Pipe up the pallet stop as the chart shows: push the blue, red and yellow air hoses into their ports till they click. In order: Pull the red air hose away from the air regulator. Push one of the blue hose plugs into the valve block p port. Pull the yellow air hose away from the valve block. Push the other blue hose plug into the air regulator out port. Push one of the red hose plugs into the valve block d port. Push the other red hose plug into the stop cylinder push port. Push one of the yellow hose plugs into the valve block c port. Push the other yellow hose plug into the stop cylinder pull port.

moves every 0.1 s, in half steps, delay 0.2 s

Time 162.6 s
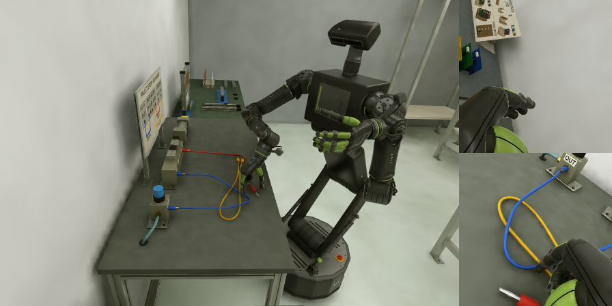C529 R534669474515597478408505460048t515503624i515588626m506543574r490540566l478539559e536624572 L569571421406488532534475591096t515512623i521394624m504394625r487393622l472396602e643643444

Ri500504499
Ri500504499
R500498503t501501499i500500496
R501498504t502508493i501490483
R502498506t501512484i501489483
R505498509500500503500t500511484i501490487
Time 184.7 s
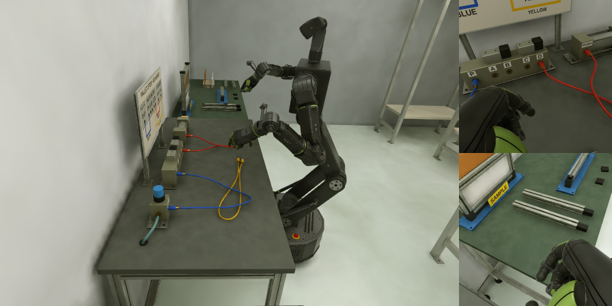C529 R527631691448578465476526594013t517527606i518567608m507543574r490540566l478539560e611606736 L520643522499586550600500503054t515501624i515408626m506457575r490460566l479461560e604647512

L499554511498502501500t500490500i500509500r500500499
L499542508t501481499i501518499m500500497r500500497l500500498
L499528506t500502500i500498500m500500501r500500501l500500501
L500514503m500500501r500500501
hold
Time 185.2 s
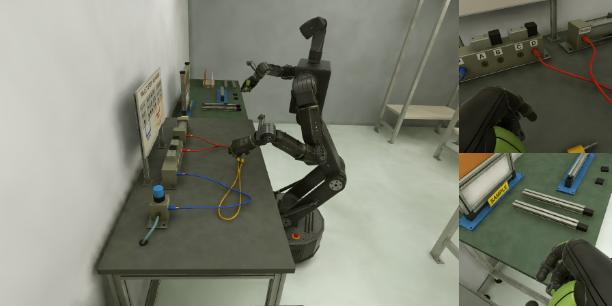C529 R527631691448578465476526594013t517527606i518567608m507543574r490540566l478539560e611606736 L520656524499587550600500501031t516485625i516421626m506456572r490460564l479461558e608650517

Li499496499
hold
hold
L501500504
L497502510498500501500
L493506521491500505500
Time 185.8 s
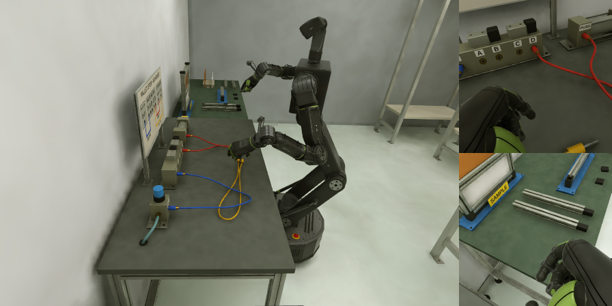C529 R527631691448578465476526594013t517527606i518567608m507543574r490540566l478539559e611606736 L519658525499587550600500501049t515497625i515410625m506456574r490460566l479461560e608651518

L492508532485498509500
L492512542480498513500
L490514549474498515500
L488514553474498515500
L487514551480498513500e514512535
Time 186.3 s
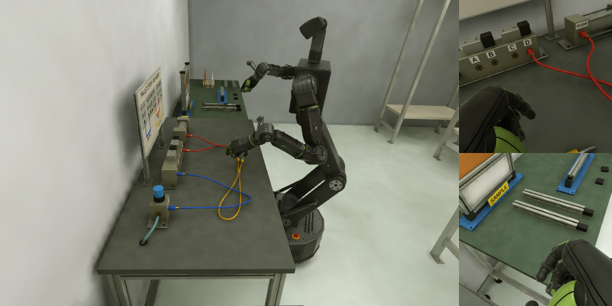C529 R527631691448578465476526594013t517527606i518567608m507543574r490540566l478539559e611606736 L517661532492592538600508502049t515497625i515410625m506456574r490460566l479461560e611653525

L488522543488500507500e514502515
L490532533495500504500e515494496
L497532510e521484478
L509524485e526482475
L516510475
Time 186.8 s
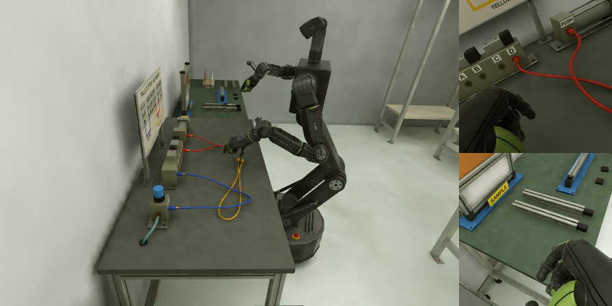C529 R527631692448578465476526594013t517527606i518567608m507543574r490540566l478539559e611606736 L513667543485595526599516501049t515497625i515410625m506456574r490460566l479461560e615653527

L521502478
L525500483
L529500488
L525498493
L522498496t499500499
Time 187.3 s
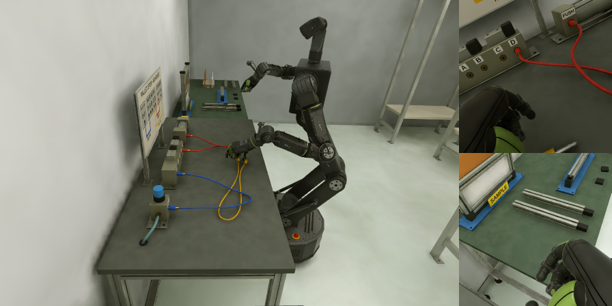C529 R527631691448578465476526594013t517527606i518567608m507543574r490540566l478539560e611606736 L518670538484595526599516501049t516497625i515410625m506456574r490460566l479461560e623649525

L516500498
L512500499
Lt500501500
hold
hold
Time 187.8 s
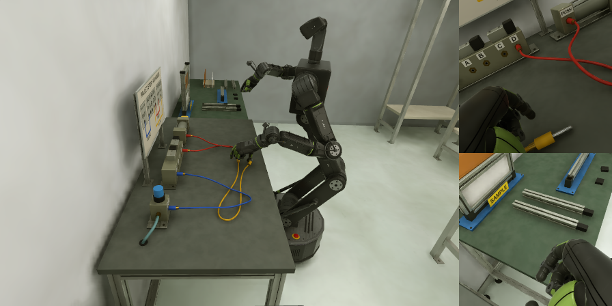C529 R527631691448578465476526594013t517527606i518567608m507543574r490540566l478539559e611606736 L523670537484595526599516501049t515497624i515410625m506456574r490460566l479461560e627647525

hold
L499496498500500497500t500499500i500502498
L497496500501500494500t501493495i501510486
L493500498500502490500t501488486i501512482
L489504499500502487500t500489483i501509485
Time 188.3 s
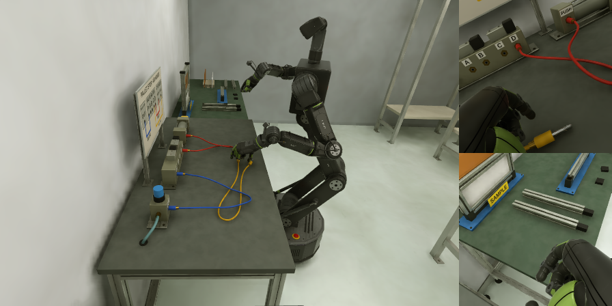C529 R527631691448578465476526594013t517527606i518567608m507543574r490540566l478539559e611606736 L523669537486595526599515501048t515497624i515412624m506456574r490460566l479461560e626648524

L487506500501502484500t500492487i501509494
L489508499501502484500t500490494i501510499
L493506498500500487500t501490498i501505500
L496504498t501496499i501505500
L497500500500500497500t500499500
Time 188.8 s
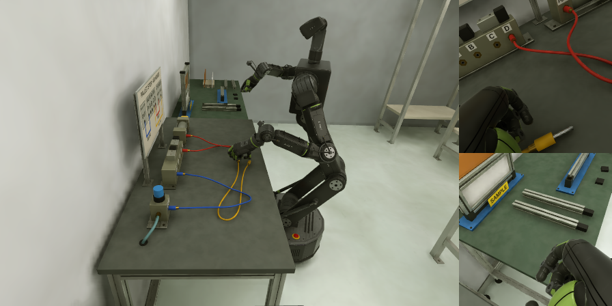C529 R527631691448578465476526594013t517527606i518567608m507543574r490540566l478539559e611606736 L521671537498596527600502499022t516480607i517430608m506456574r490460566l479461560e617648519

Lt500501500
L500500500t500498500i500501500
Lt500500499i500501500
Lt500497499i500504499m500500499r500500499l500500499
L500502500t500499499i500502499m501500500r500499500
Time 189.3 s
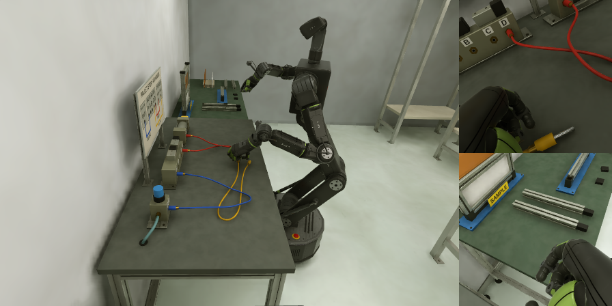C529 R527631691448578465476526594013t517527606i518567608m507543574r490540566l478539559e611606736 L520672537501596527600500500016t517476606i518433608m506456574r490460566l479461560e616649518

L500508500t500495499i500504498m500500498r500500498l501500498
L499516498t500499501i499498501m500500501r500500501l501500500
L500520500
L500520500i499497501
L500518500501500502500
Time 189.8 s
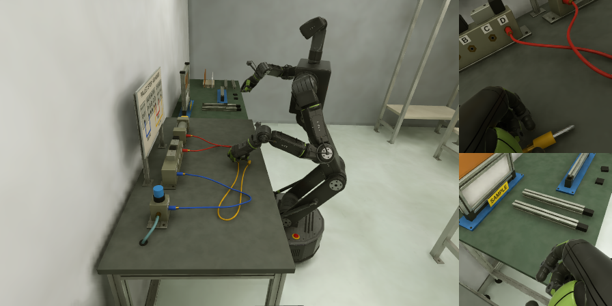C529 R527631691448578465476526594013t517527606i518567608m507543574r490540566l478539560e611606736 L520674537500596527600500500012t517473606i518435607m506457573r490460565l479461559e616649519

L500514500
L502510499
hold
hold
L500504500t500496501i500505500
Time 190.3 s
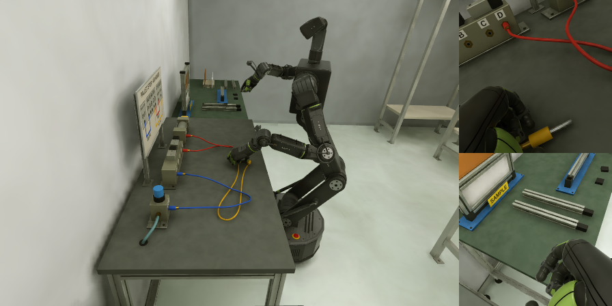C529 R527631691448578465476526594013t517527606i518567608m507543574r490540566l478539560e611606736 L520677537500596527600501500013t517473605i517433607m506457574r490460566l479461559e617649520

L500498500
hold
Lt500497500i501505500
Lt500498500i501505500
Lt500498500
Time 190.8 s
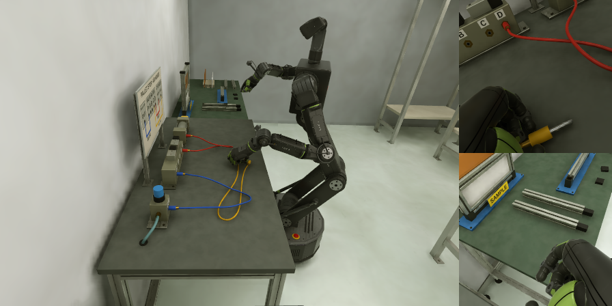C529 R527631691448578465476526594013t517527606i518567608m507543574r490540566l478539560e611606736 L520677537500596527600500500007t518469606i518438608m506457574r490460566l479461559e617649520

Lt500502500i500501500
Lt501493496i501507495m500500498r500500498l500500499
Lt502484491i503515490m500500497r500500497l500500497
Lt502478488i504519487m500500497
Lt502480489m500500497r500500497
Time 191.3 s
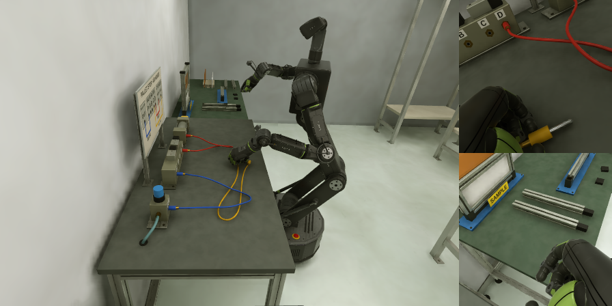C529 R527631691448578465476526594013t517527606i518567608m507543574r490540566l478539559e611606736 L520677537500596527600500500003t518467605i519442607m506457573r490460565l479461559e617649520

Lt502483492i503517491m500500497r500500497l501499498
Lt502488494i502513494m500500497l501499498
Lt501492496i501509496m500500497r500500497l501499498
Li500510495m500500497r500500497l500500498
Lt502491496m500500497l500500498
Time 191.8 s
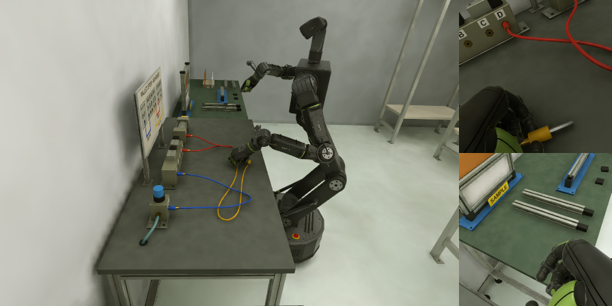C529 R527631691448578465476526594013t517527606i518567608m507543574r490540566l478539559e611606736 L520677537500596527600500500001t517466606i521442607m506456569r490460561l479460555e617649520

Li502510495m500500497r500499497l500500498
L498496501
L494486502m500499498l500499498
L485476504
L466468509r499499499
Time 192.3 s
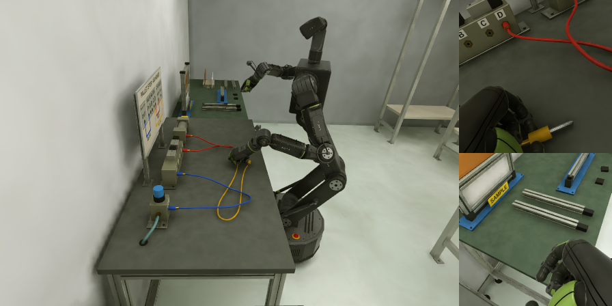C529 R527631691448578465476526594013t517527606i518567608m507543574r490540566l478539560e611606736 L520677537500596527600500500002t518466606i519442608m506456564r490459557l479460552e616649520

L447460516500496500500
L432450520502488496500
L428446518504478492500m500499499r500498499e392514505
L436450512505470491500e401510513
L448456508507466492500
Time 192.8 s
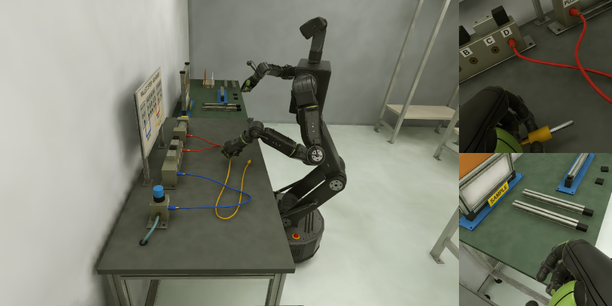C529 R527631691448578465476526594013t517527606i518567608m507543574r490540566l478539560e611606736 L507666541500596528600498506002t518466606i519442608m506455563r490458556l478459551e596652518

L460462504507466492500
L468466497507466492500
L471474495507466492500
L471480492509464493500
L473488491509464493500
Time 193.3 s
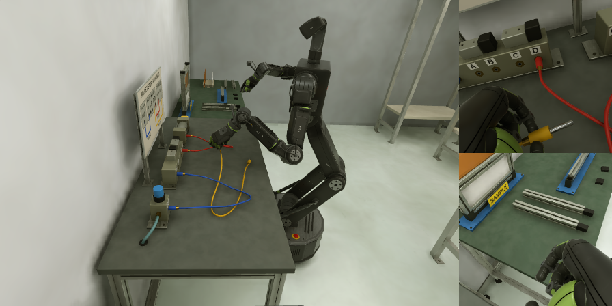C529 R527631691448578465476526594013t517527606i518567608m507543574r490540566l478539560e611605736 L494656542498594534592489537003t518466606i519442608m506454562r490457556l478459551e577652522

L475492491508466494500
L479494489509466495500
L480498488510464497500
L481502489510466497500
L483504491510466497500
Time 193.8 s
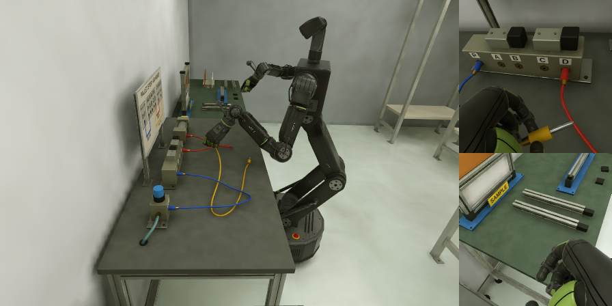C529 R527631691448578465476526594013t517527606i518567608m507543574r490540566l478539560e611605736 L486654539491591541574479563003t518466606i519442608m506454562r490457556l478459551e568653528

L484504489510466497500
L486506488510464497500
L485508487512464499500
L484512489513466500500
L484514489511466501500
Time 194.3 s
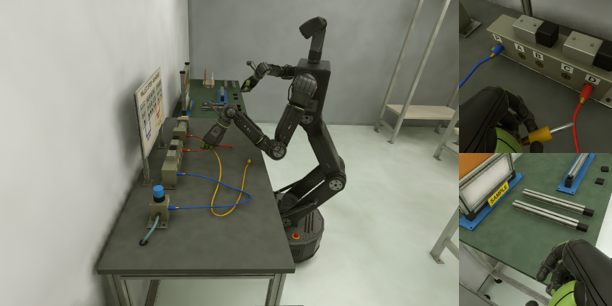C529 R527631691448578465476526594013t517527606i518567608m507543574r490540566l478539560e611605736 L481656537479587545549469581003t517466606i519442608m506454562r490457556l478459551e563653535

L483516491511464501500
L481518492511464501500
L481520495510468503500t503490495
L476524496508472501500t503491495
L474526495507476502500e488498514
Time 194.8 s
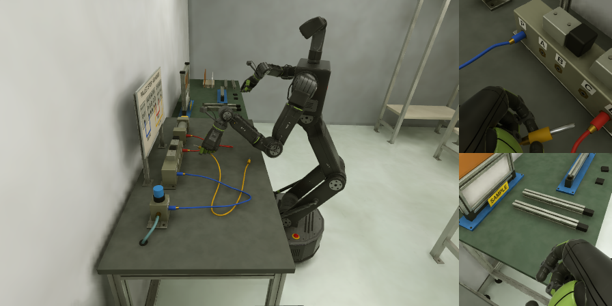C529 R527631691448578465476526594013t517527606i518567608m507543574r490540566l478539560e611605736 L475660534464581546521460589003t517466606i519442608m506454562r490457556l478459551e561654543

L476520496504486502500
L485514497
L493506498
hold
hold
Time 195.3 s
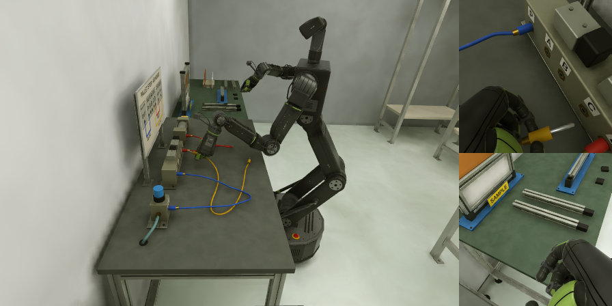C529 R527631691448578465476526594013t517527606i518567608m507543574r490540566l478539559e611605736 L468666533457579543509456589003t518466606i519442608m506454562r490457556l478459551e558654545

hold
L503498500500498500500
hold
hold
hold
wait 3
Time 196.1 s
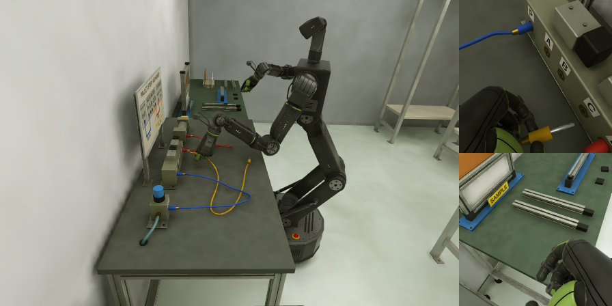C529 R527631691448578465476526594013t517527606i518567608m507543574r490540566l478539560e611605736 L468666533456579543508456589003t518466606i519442608m506454562r490457556l478459551e558654545

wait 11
L499500498500498497500
L496504498502496493500
L492506496502490486500
L489506496501486479500
L484502499501486479500
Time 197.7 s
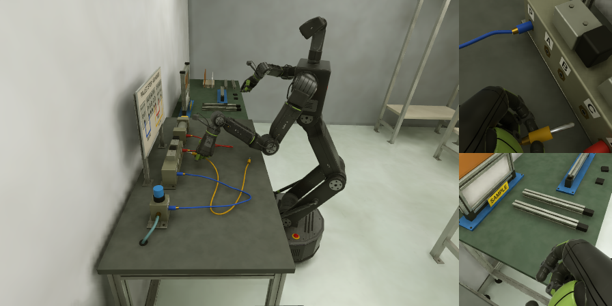C529 R527631691448578465476526594013t517527606i518567608m507543574r490540566l478539559e611605736 L468667533458580543505455589003t518466606i519442608m506454562r490457556l478459551e555652546

L481498502501488482500
L481494502501492489500
L486494498
L490498497
L493498498
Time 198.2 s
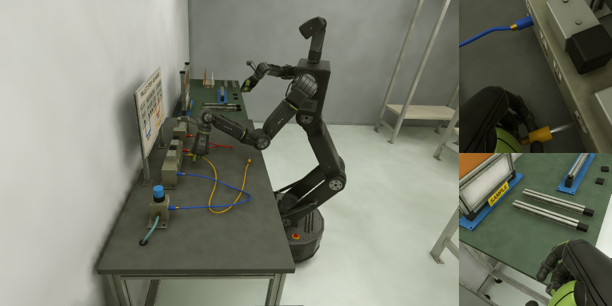C529 R527631691448578465476526594013t517527606i518567608m507543574r490540566l478539560e611605736 L463668533467586540489454588003t518466606i519442608m506454562r490457556l478459551e545646547

L497498500
hold
Lt503489495i502512493
Lt503487493i502514491
Lt503487494
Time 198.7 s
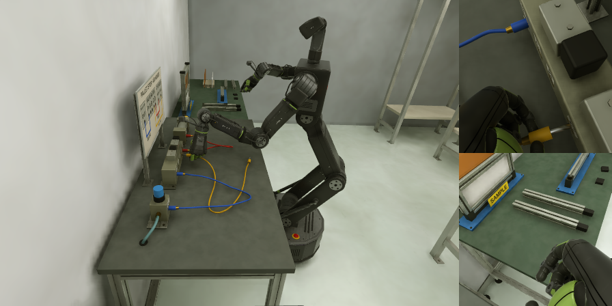C529 R527631691448578465476526594013t517527606i518567608m507543574r490540566l478539560e611605736 L461668533467586540489454588003t518466606i519442608m506454562r490457556l478459551e544645547

Lt501490495i497512492l500499500
Lt502491496i500510494
L503496500
Lt501488494i496513491
Lt502489495i499512493
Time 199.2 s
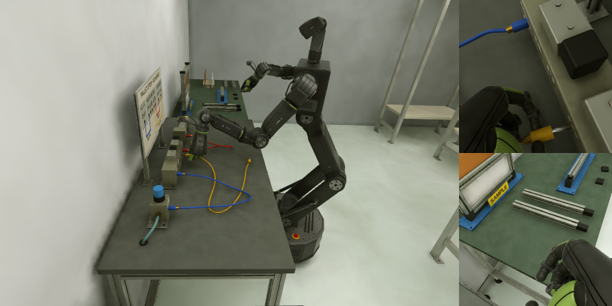C529 R527631691448578465476526594013t517527606i518567608m507543574r490540566l478539560e611605736 L461668533467586540488454588003t520466606i523442608m506454562r490457555l478458551e544645547

Lt502491496i500510495
hold
Lt503488494i502511494
L502498499t503485492i503514492
L494498499t504483490i504516490
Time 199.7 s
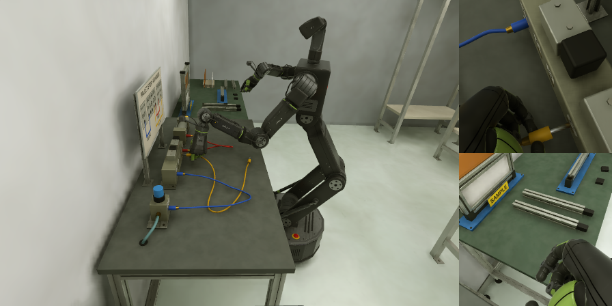C529 R527631691448578465476526594013t517527606i518567608m507543574r490540566l478539559e611605736 L461668533467585540489454588003t518466606i518442607m506454562r490457555l478458551e544645547

L484496499t504481488i504518488
L486496501t504479487i505519487
L490496500
hold
hold
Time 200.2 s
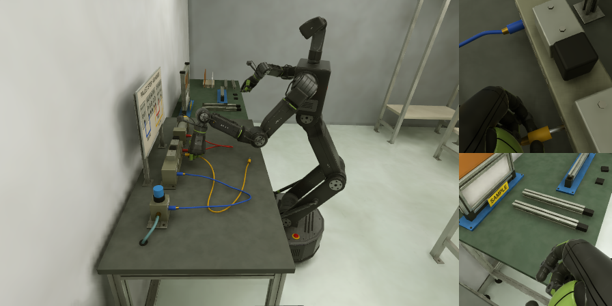C529 R527631691448578465476526594013t517527606i518567608m507543574r490540566l478539559e611605736 L460668533467586540489454588002t518465605i518442607m506454562r490457555l478458551e543644547

L490496500
L487496500
L487496500
L487494500
hold
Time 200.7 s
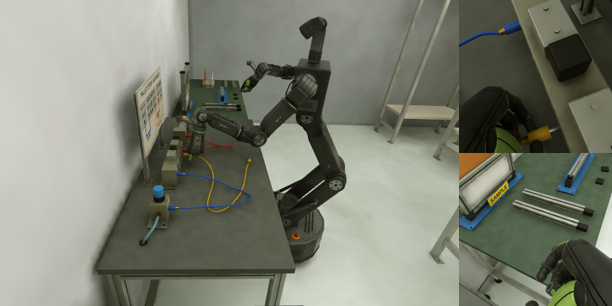C529 R527631691448578465476526594013t517527606i518567608m507543574r490540566l478539560e611606736 L458668533467586540488454588002t518465605i518442607m506454562r490457555l478458551e541643547

hold
L490496500
hold
hold
L486496501500500500500
L478494502
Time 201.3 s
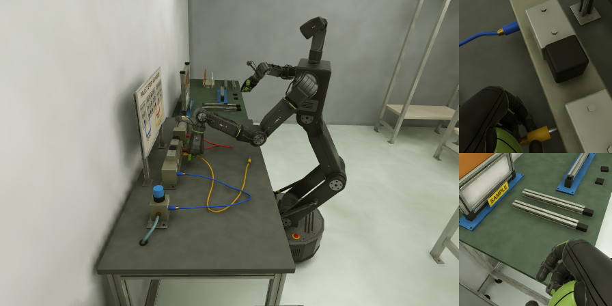C529 R527631691448578465476526594013t517527606i518567608m507543574r490540566l478539560e611606736 L458668533467586540488454588002t517465605i518442607m506454562r490457555l478458551e541643548

L474494502
L471494502t504481488i505521486
L473494501
L476494501
L478494502
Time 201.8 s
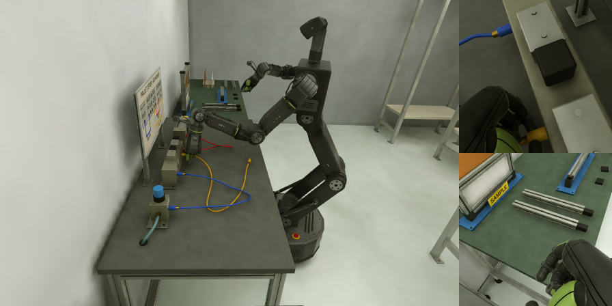C529 R527631691448578465476526594013t517527606i518567608m507543574r490540566l478539559e611606736 L454668533468586540487454588001t516464604i518442607m506454562r490457555l478458551e538640548

hold
hold
L487494500
L496496498
L503498498
L509498498
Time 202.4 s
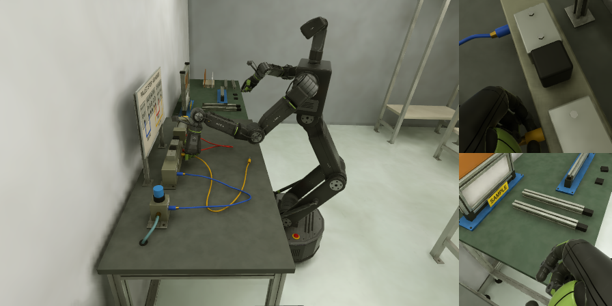C529 R527631691448578465476526594013t517527606i518567608m507543574r490540566l478539560e611606736 L454668533467586540487455588001t515464604i518442607m506454562r490457555l478458551e539641548

L509498498
hold
hold
hold
L506496498t502485492i504516490
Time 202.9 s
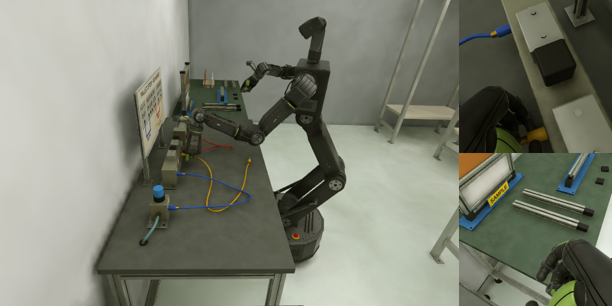C529 R527631692448578465476526594013t517527606i518567608m507543574r490540566l478539560e611605736 L455668533467586540489454588001t517464605i518442607m506454562r490457555l478458551e540642548

Lt500495497i501506497
L508494497t500501500i500499500
L508494497t500504501i500497500
L508492494t500505501i500496499
L508488494t500509501i499492499m500501505r500502504l500502503
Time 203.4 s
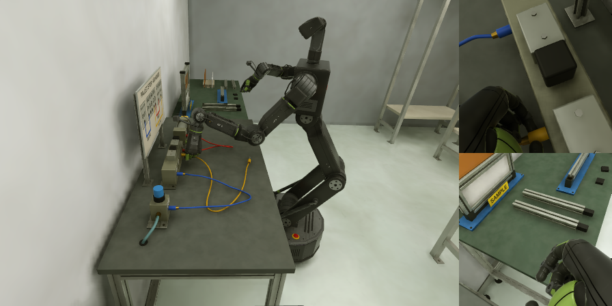C529 R527631691448578465476526594013t517527606i518567608m507543574r490540566l478539560e611605736 L455668533467586540488454588005t517467606i518440608m506454562r490457555l478458551e540642547

L509484493m500501506l501503505
L514476489t500503500i499496500m500500506r500502507l501503505
L531460484498504501500m500500506r500500504l501501505
L546450482497510502500m500501505r500500502
L553460484494524502500t500499500m500501504r500500502l500500503
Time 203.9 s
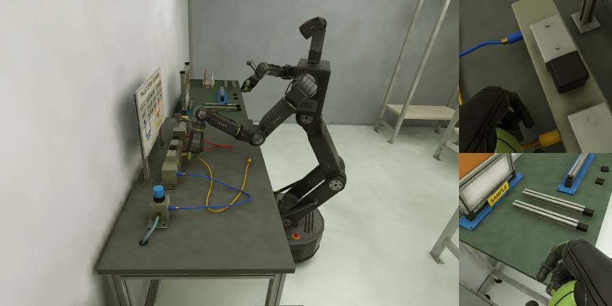C529 R527631691448578465476526594013t517527606i518567608m507543574r490540566l478539560e611605736 L459662530467586540489455589015t517474607i517432607m506455569r490459562l479461556e541642546

L554474491491540505500m500501503r500500502e540522461
L548484496489546506500e546522459
L544490498489546506500r500500502e547520463
L540492499491546507500
L540494502492546509500
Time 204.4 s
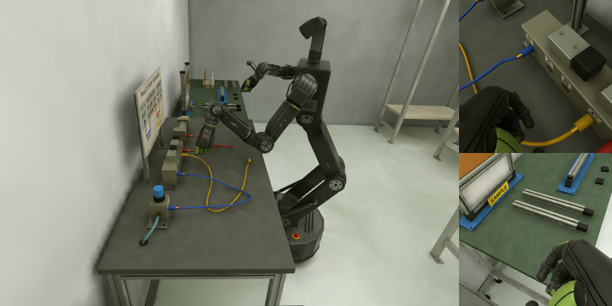C529 R527631691448578465476526594013t517527606i518567608m507543574r490540566l478539560e611605736 L473655528477588542522463590014t517473607i517432607m506457574r490459564l478461559e552648536

L541494501491546512500r500501501
L541494501494546512500
L543494500494546512500
L543496500494546512500
L543498500497546512500
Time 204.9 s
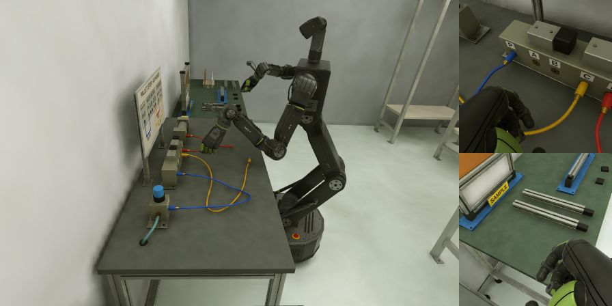C529 R527631691448578465476526594013t517527606i518567608m507543574r490540566l478539559e611605736 L484654528486589543562474574014t517473607i517432607m506457574r490460566l478461559e566652529

L543498500498546514500
L547500499498546514500
L549502498500546513500
L550504496503546513500
L553508497503546513500
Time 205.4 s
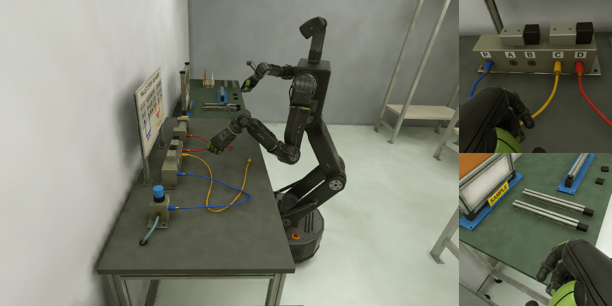C529 R527631691448578465476526594013t517527606i518567608m507543574r490540566l478539559e611605736 L497654528495589545590485540014t517473607i517432607m506457574r490460566l478461559e581654523

L562512495504544512500
L571516490504544512500
L585520485506542511500
L598524479505538509500e575496505
L594524480505528506500e569498514
